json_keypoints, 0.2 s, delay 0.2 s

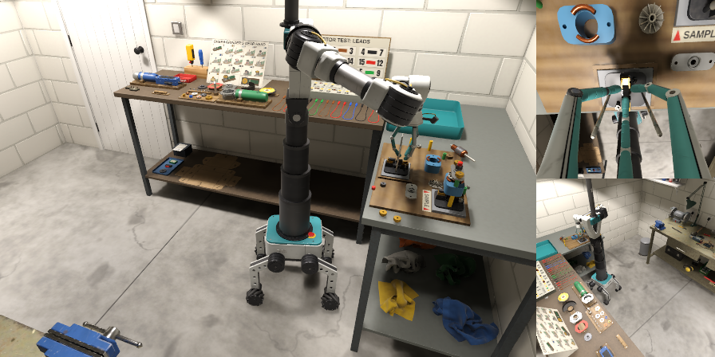R 447 -130 931, 0 0 -100, -74 -67 0, 20, tips 0 -17 199, 15 9 199, -13 7 199. Base. Camera 22 -1445 1658, -9 83 -54, 100 9 -2
{"arm": {"points": [447.4, -129.7, 1051.1, 462.0, -116.4, 931.0, 432.4, -143.0, 931.1], "thumb": [0.0, -16.8, 198.7], "index": [14.9, 8.9, 198.8], "middle": [-12.9, 7.2, 198.5]}, "base": [0.0, 0.0, 0.000]}

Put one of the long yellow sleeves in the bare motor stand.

{"arm": {"points": [447.7, -130.2, 1062.0, 467.7, -111.9, 941.9, 427.1, -148.4, 942.0], "thumb": [0.0, -24.2, 199.5], "index": [21.1, 12.1, 199.3], "middle": [-21.4, 11.6, 199.2]}, "base": [0.1, 0.0, 0.000]}
